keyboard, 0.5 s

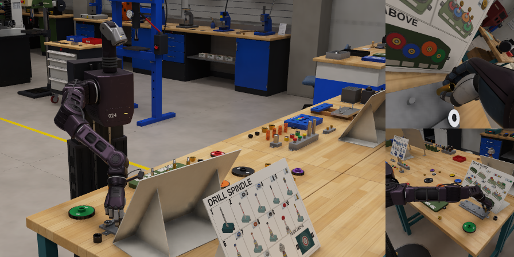R -226 774 1484, 0 100 0, 3 0 -100, 10, tips 13 26 104, 20 49 105, 6 48 105, -8 33 50, -18 33 45. Base. Camera 1671, 0 29 96, 100 -2 0

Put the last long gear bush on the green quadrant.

> d1 r25 q1 x10 thumb 0 1 0 ring 0 0 -1 little -1 1 -1
